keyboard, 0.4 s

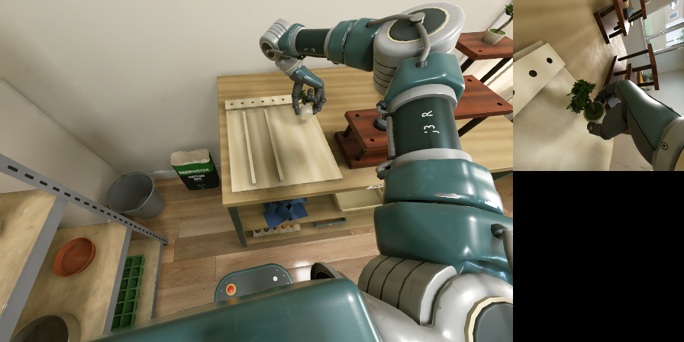R 166 416 495, 6 91 -42, 99 0 13, 39, tips 15 18 124, 23 73 125, 6 71 125, -10 43 56, -22 42 51. Base. Camera 1302, 0 85 52, 100 0 0

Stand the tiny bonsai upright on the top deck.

> d2 r6 s7 i15 j2 x15
